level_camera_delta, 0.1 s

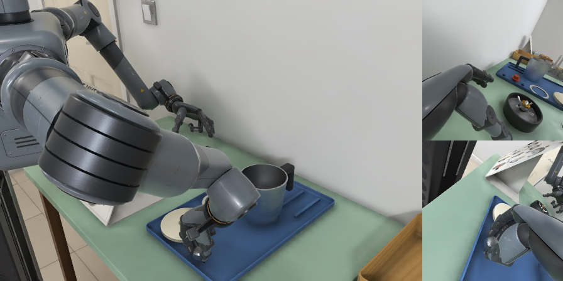R -49 588 633, 0 100 0, -59 1 81, 20, tips 17 30 123, 25 66 124, 6 67 125, -13 40 60. L -84 551 1132, 2 55 -83, -100 9 4, 96, tips 17 13 122, 29 -106 123, 6 -107 125, -13 -40 67. Base. Camera 618, -2 45 89, 100 4 0

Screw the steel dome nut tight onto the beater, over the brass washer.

R501475507500493500485t500505499i500498500m500496499r500500498 L500500500t500500500i500500500m500500500r500500500 B500500500
